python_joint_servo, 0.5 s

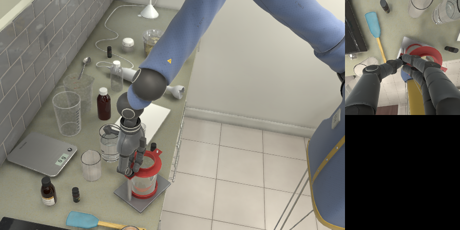R joints 124 -1 -132 94 -46 31 -73, 758 127 1092, 0 0 -100, -21 -98 1, 0, tips 0 -11 176, 15 8 177, -15 10 177. Torso joints 773. Base. Camera 559 893 2022, 8 -75 -66, -98 -18 8
arm.servo_j([2.171, -0.022, -2.298, 1.648, -0.799, 0.547, -1.268])
arm.gripper.move(0.000)
arm.move_thumb(0.000, -0.011, 0.176)
arm.move_index(0.015, 0.008, 0.177)
arm.move_middle(-0.015, 0.010, 0.177)
torso.move(0.773)
base.move(0.000, 0.000, 0.000)

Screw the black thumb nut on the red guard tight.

arm.servo_j([2.059, 0.056, -2.128, 1.623, -1.021, 0.464, -0.320])
arm.move_thumb(0.000, -0.003, 0.174)
arm.move_index(0.015, 0.004, 0.176)
arm.move_middle(-0.015, 0.003, 0.176)
torso.move(0.772)
